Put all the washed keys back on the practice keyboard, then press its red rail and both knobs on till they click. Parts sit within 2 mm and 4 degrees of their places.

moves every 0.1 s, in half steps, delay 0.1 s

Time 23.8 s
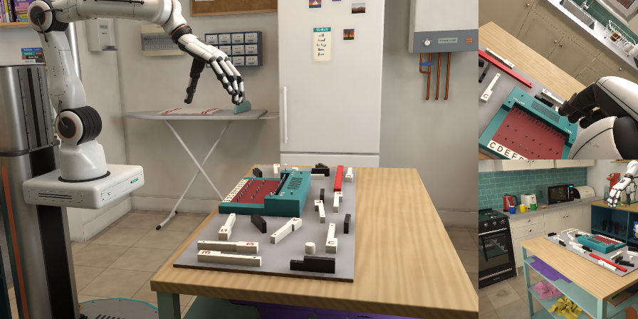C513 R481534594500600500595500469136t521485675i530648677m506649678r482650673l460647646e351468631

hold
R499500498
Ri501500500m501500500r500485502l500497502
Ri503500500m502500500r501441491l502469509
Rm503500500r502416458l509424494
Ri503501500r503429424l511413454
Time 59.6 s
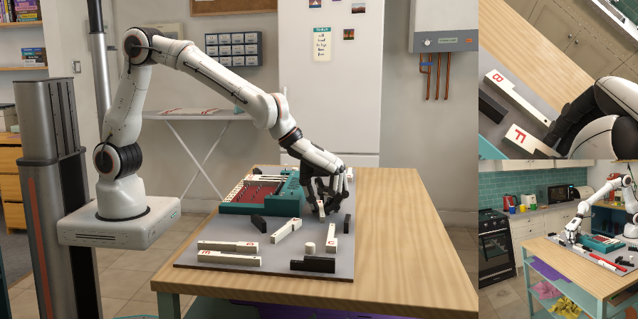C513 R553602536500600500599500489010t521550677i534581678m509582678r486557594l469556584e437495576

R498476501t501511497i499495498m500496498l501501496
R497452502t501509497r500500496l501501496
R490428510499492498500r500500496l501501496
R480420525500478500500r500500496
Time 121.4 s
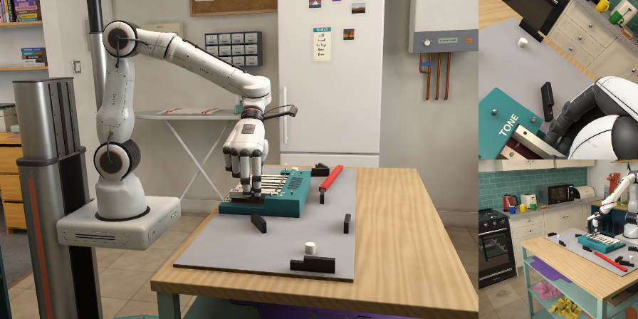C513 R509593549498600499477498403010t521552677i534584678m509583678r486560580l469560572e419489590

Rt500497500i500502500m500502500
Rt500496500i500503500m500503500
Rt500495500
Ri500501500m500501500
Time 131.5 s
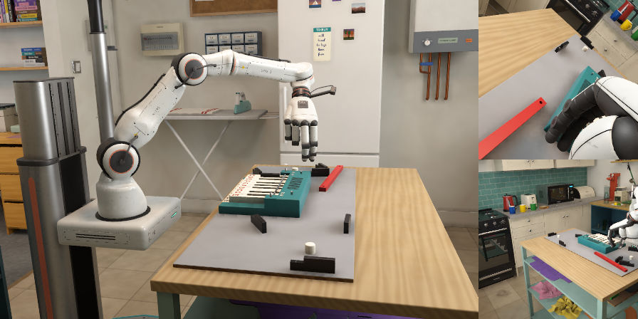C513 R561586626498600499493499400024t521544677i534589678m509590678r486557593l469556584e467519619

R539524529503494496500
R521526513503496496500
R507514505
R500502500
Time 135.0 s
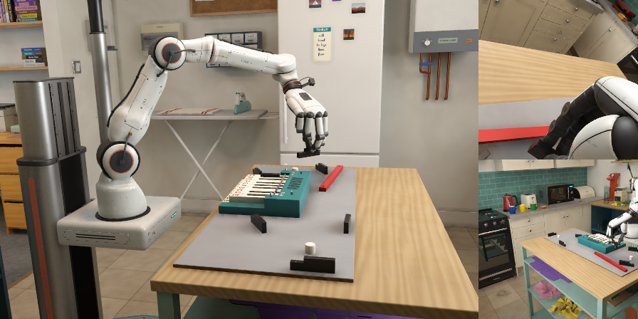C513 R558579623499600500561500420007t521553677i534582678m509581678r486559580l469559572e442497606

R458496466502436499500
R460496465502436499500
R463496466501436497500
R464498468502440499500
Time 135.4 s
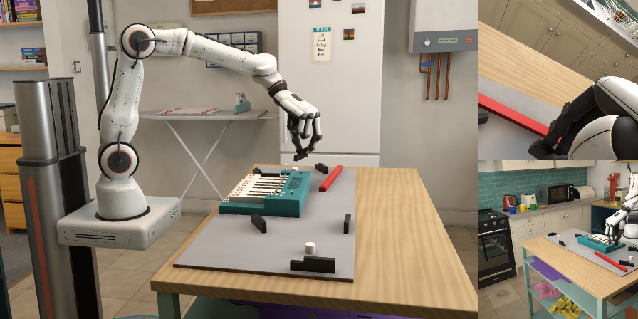C513 R550579616499600499591500459007t521553677i534582678m509581678r486560579l469559572e423490596

R465498469502446499500
R471498473502454499500
R475498475502458499500
R477498476502460499500
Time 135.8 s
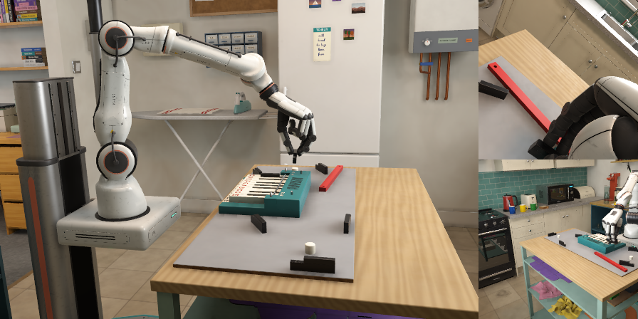C513 R544579611500600499600500496007t521553677i534582678m509581678r486560579l469559572e412488592

R476498477503460501500
R476498477501462502500
R477498479501462502500
R477498479503460501500
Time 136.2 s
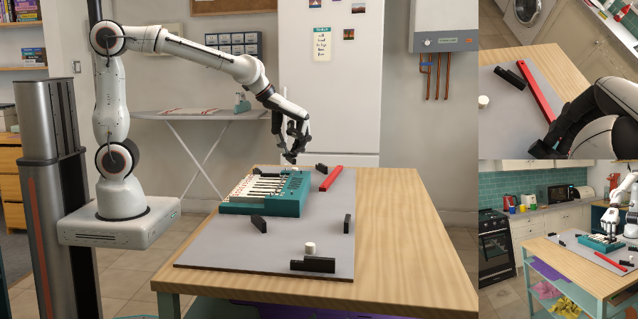C513 R538579606500600499597500526007t521553677i534582678m509581678r486560579l469559572e409488591

R476500477503458501500
R475500475501458502500
R472500474501454502500
R471500473503448501500
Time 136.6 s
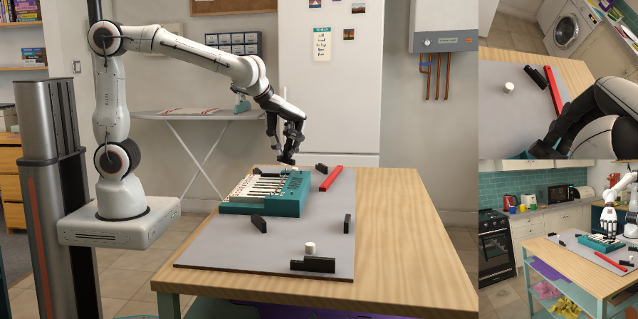C513 R533579601501600499583500556007t521553677i534582678m509581678r486560579l469559572e410488591

R467500470504442503500
R464502468502438503500
R465508467500438504500
R464516468500436504500
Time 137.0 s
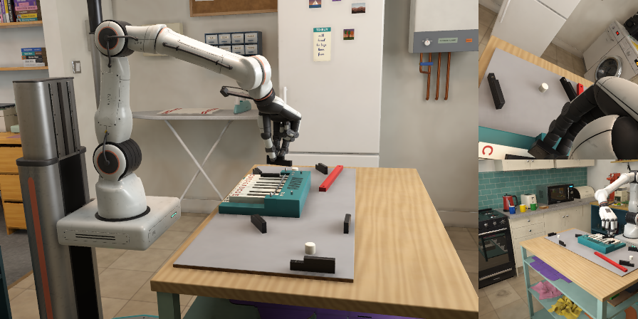C513 R526579595503600499548499587007t521553677i534582678m509581678r486560579l469559572e417489588

R472524474501450506500
R482530485501472506500
R491526491501486506500
hold
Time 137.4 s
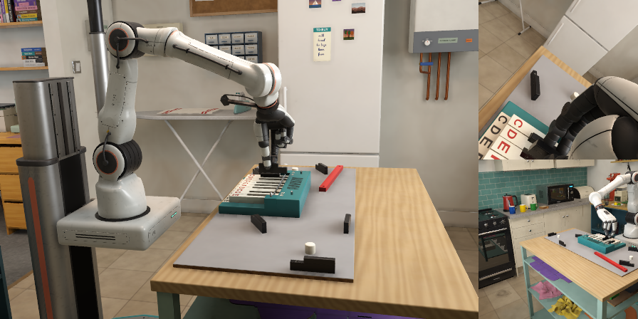C513 R521585591501600500524499597007t521553677i534582678m509581678r486560579l469559572e424490585

hold
hold
hold
hold
R498504501503496501500
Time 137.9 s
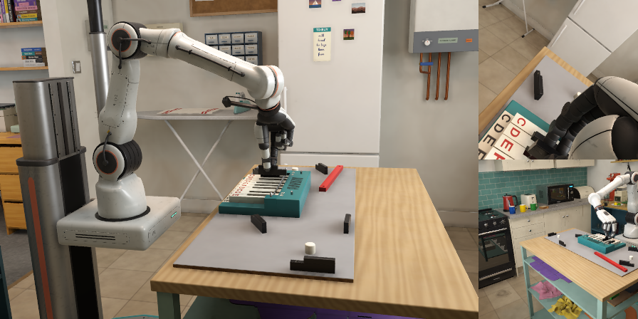C513 R521585591500600500524500597007t521553677i534582678m509581678r486560579l469559572e425490585

R501508502507494501500
R503514501
R500516500
R497518499
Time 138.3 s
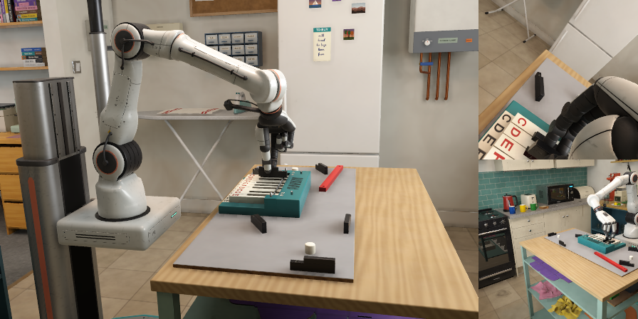C513 R522587591500600503521497598007t521553677i534582678m509581678r486560579l469559572e428491584

R497516499t500507498i499496499m500496498r500501500
R497508499t500502499i500499499m500499499
R498502501t500499500i500501500m500501500r500499500
Rt500499500i500502500r500499500
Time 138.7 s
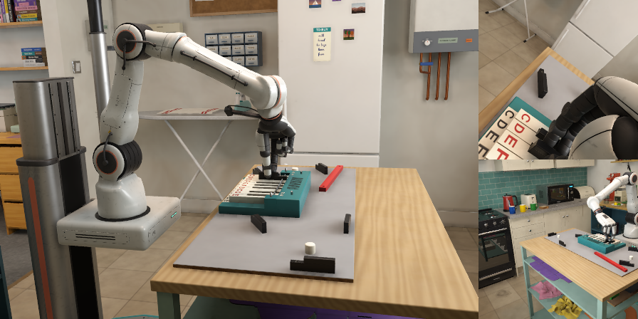C513 R522590591500600504522497598008t521552677i534582678m509582678r486560580l469559572e429491584

Rt500499500i500502500m500502500
Rt500498500i500503500m500503500
Rt500497500i500503500m500503500
Ri500501500
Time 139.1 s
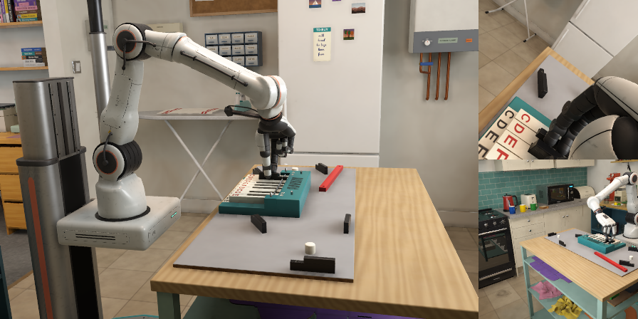C513 R522590591500600503522497598013t521550677i534585678m509584678r486559580l469559572e429491584

hold
Rm500501500
hold
Rm500502500
Rl499500500
R498496501
R498488508500506500500m500501501
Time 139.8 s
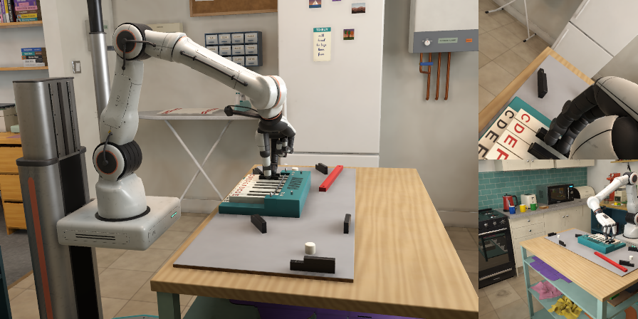C513 R522590592500600503522497598016t521548677i534585678m509586678r486559580l468559572e429491584

R494480522500516500500t500497500i500503500m500503501r500500502l501500502
R490482547500536500500t500496500i500504500m500503500r501497504l501498504
R486490570497552499500t500496500r500498508l501497508
R484494578497558499500l501499504
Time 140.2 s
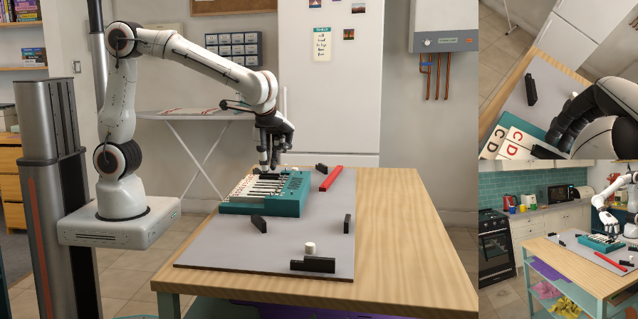C513 R520588601499600502545498589023t521545677i534589678m509589678r487557584l468557576e417489589

R485496575499556498500r499500504l502497505
R487498567498550497500r500500503l502498504
R487498558500542496500r500500503l501499505
R489498550501536497500r500500503
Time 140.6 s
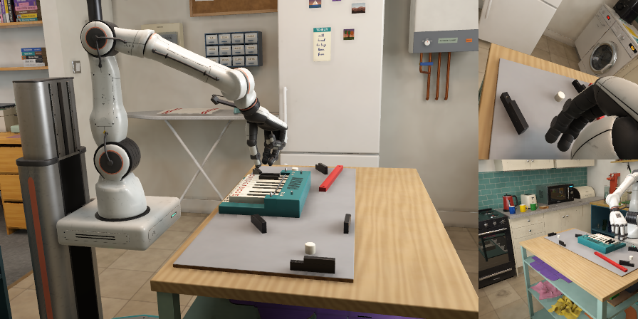C513 R518588616500600501576500566024t521544677i534589678m509590678r486557590l470555582e400488591

R491498546499536498500r500500503
R490500544499532498500r500500503l500500501
R491500542501528497500
R493504536501526497500
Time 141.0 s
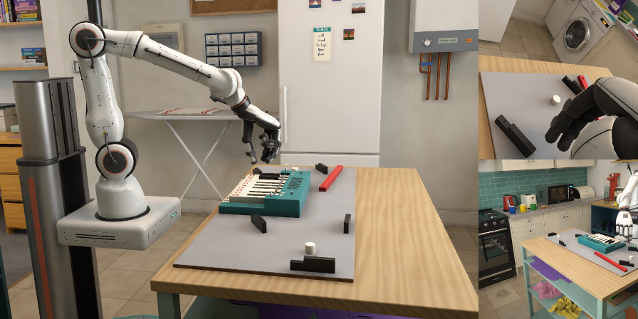C513 R516588625500600500589500545024t521544677i534589678m509590678r486557593l470555584e394489589

R493504536499526498500
R493506533500524500500
R496512530500522500500
R497518523500516500500
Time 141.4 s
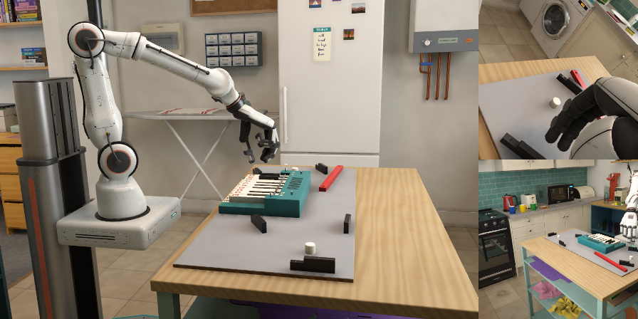C513 R515590632500600500596500527024t521544677i534589678m509590678r486557594l470555584e394489587

hold
R498502501
hold
hold
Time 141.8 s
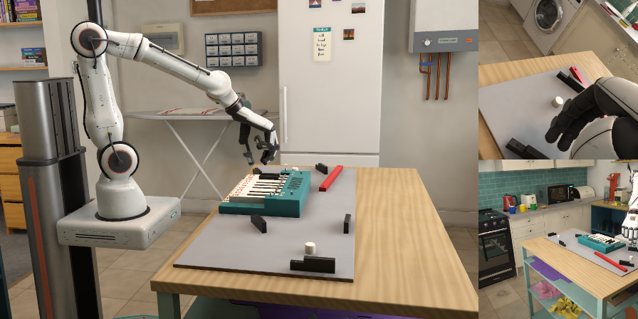C513 R515592634500600500597500524024t521544677i534589678m509590678r486557594l470555584e395489587

R500514500500502500500
R499530503
R499534503
R500526500t500503500i500498500m500497500
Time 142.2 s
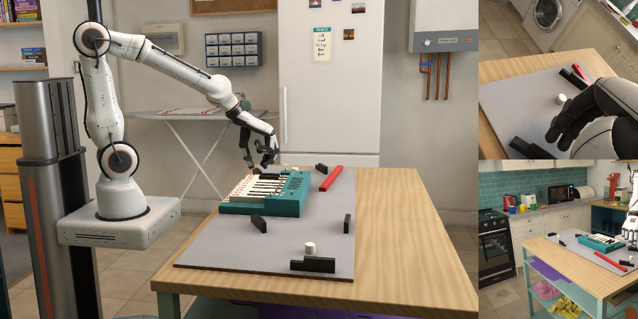C513 R515597634500600500597500523024t521544677i534589678m509590678r486557594l470555584e398489588

R499514498t500505500i500496500m500495500
R499508498t500505500i500496500m500495500
Rt500505500i500496500m500495500
Rt500504500i500496500m500495500
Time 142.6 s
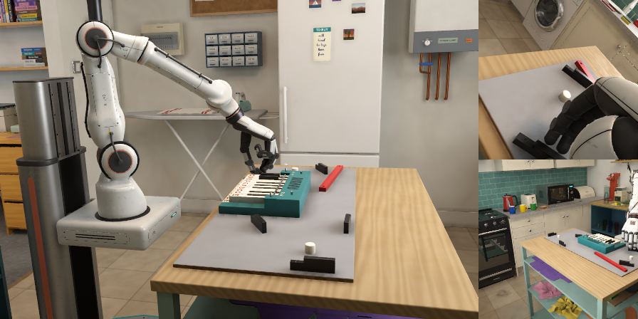C513 R515599635500600500597500524014t521549677i534585678m509584678r486557594l470555584e399488588

Rt500504500i500496500m500495500
Rt500505500i500495500m500494500
Rt500500499i500495500m500500499
Rt500503499i499499500m500498499
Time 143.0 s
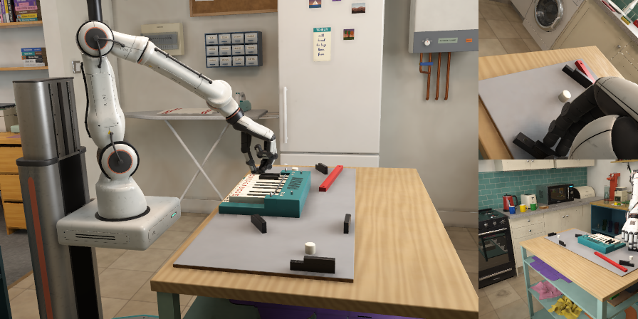C513 R515599635500600500597500523008t521551677i534581678m509580679r486557594l470555584e399488588

Rt501508497i499499499m499497498r500500498l501501498
R499496498t501512496i499498498m499495498r500500496l501501496
R498478497r500500496
R499456494500504500500t501510497i499495498r500500496l501501496
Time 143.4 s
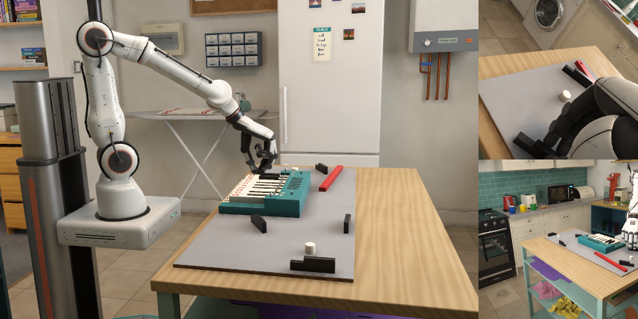C513 R515597634500600500597500523007t521553676i534582678m509581678r486557590l470556581e398489588

R501434481500522500500t501509498m500495498r500500496l501501496
R503424464500540500500r500500496
R502442451500552500500r500501496l500501497
R505466442498562501500r500501496l500501497
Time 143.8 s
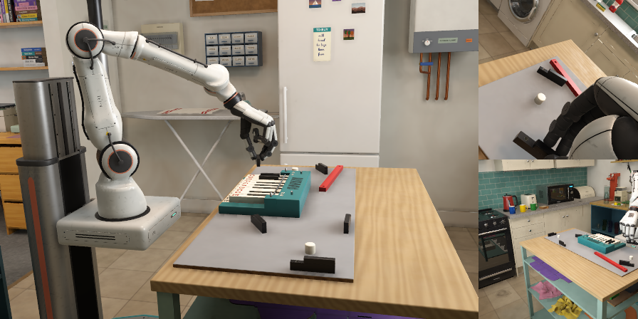C513 R515584627500600501600500497007t521553676i534582678m509581678r486557585l470557577e391490585

R506486437498566501500
R506494437497566499500r499501496l500501497
R504500438496568500500
R504500438497568502500
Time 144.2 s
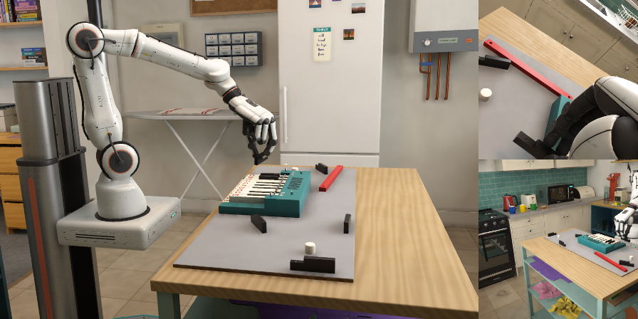C513 R516582614501600502586500448007t521553676i534582678m509581678r486558581l469559573e395489586

R504502438497566502500r500502499l500501499
R506500437497566502500
R506500437497568502500
R505502435497568502500t500509498r499502499
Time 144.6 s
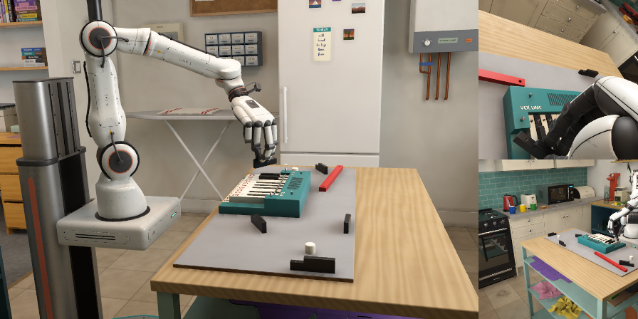C513 R517582601501600502550501413007t521553676i534582678m509581678r486560580l469560572e404488590

R503502436497566502500
R503504436497566504500
R504506438497566504500
R504508442497562502500
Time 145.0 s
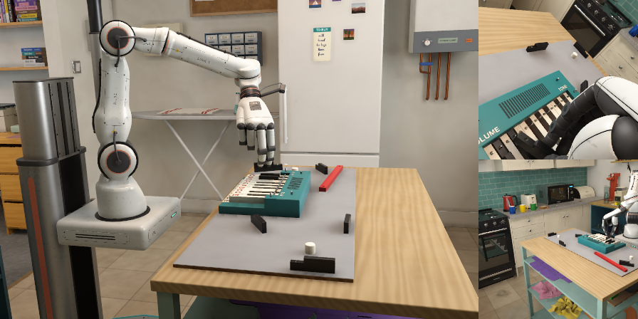C513 R518582587500600501502501400007t521553677i534582678m509581678r485561579l469560572e417489594

R502514455497548502500
R501518469498530501500
R500512484498514501500
hold
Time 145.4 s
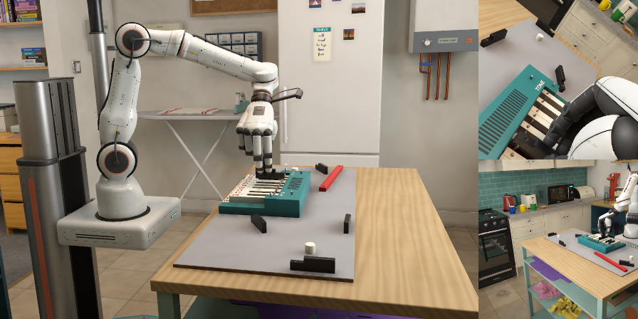C513 R519585580500600500476500403007t521553677i534582678m509581678r485561579l469560572e426490595

R497498499
hold
hold
R499504503501496502500
R502508503502494503500
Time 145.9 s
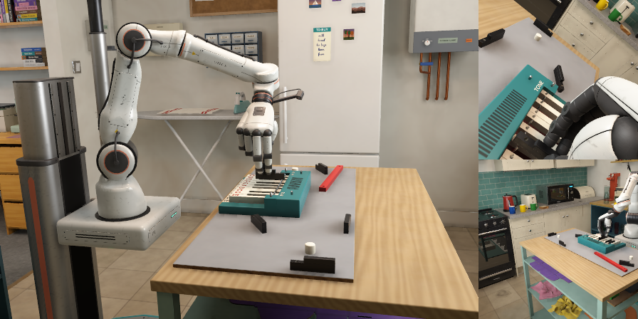C513 R519585580500600500477500403007t521553677i534582678m509581678r485561579l469560572e426490595

R501514502503494501500
R499516498502498499500
R497518499
R497518499
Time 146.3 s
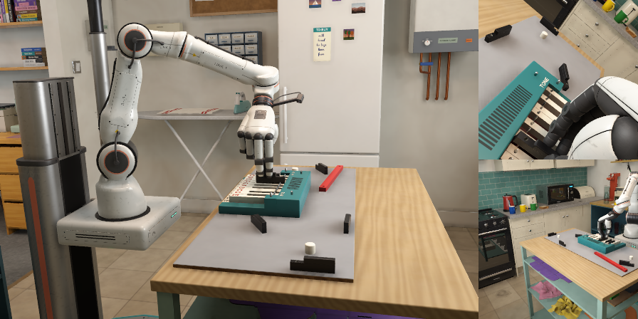C513 R519589581498600501480501402007t521553677i534582678m509581678r485561579l469560572e427491595

R497518499
R499516498t500507497i499497499m500496498
R499510498t500502499i500499499m500499499
Rt500499500i500501500m500501500
